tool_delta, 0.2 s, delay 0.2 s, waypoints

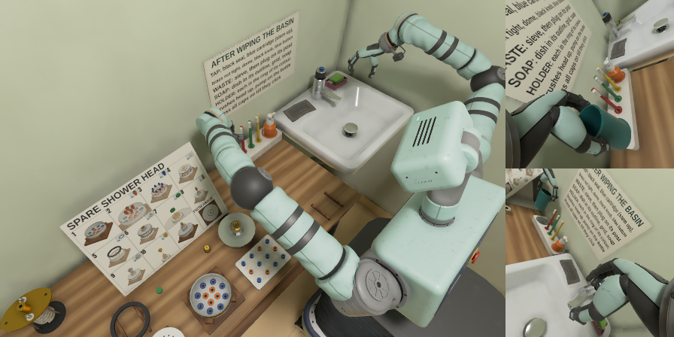R 355 656 900, 0 100 0, -89 0 45, 52, tips 12 7 105, 17 71 106, 3 71 105. L -109 772 702, 2 100 -1, -10 -1 -100, 51, tips 13 -7 105, 20 -70 105, 6 -70 105. Base. Camera 968, -3 80 60, 100 4 0

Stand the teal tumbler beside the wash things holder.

R501499499500500501501t501500500i500500500m500500500 L490465534501499482486t501486499i499507500m500507499 B500500500
